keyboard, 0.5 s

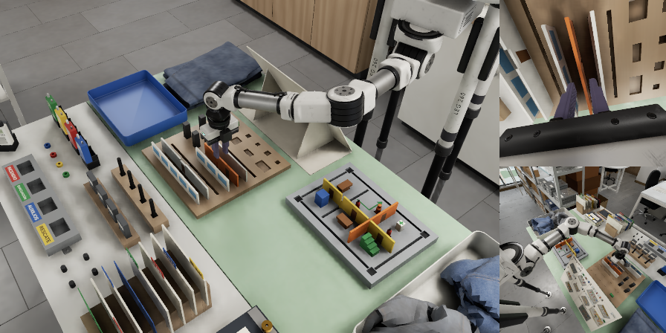R -91 1040 1085, 0 100 1, 80 0 60, 23. Base. Camera 1138, 0 71 70, 100 0 0

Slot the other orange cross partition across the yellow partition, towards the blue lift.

> f43 k1
